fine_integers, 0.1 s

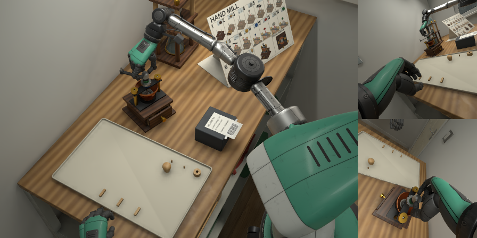R 619 -429 1047, 0 0 -100, 54 84 0, 12, tips 17 27 106, 18 64 108, 7 44 72, -10 40 64, -21 39 58. L 564 85 968, 1 -55 -83, -41 76 -51, 16, tips 15 -32 124, 21 -62 125, 4 -62 125, -13 -63 122, -28 -65 109. Base. Camera 256 473 2004, 16 -61 -78, -97 -25 -1
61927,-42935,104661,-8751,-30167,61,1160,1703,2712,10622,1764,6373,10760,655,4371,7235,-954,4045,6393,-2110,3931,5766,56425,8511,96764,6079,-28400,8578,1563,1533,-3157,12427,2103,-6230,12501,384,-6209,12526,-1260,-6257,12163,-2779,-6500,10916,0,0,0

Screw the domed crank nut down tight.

61984,-43037,104614,-9013,-30086,62,759,1702,2915,10499,1804,5932,10488,655,4371,6935,-954,4045,6093,-1996,3927,5573,56426,8510,96760,6078,-28401,8575,1573,1541,-3136,12431,2103,-6236,12482,386,-6259,12496,-1264,-6312,12168,-2775,-6425,10919,1,-3,1
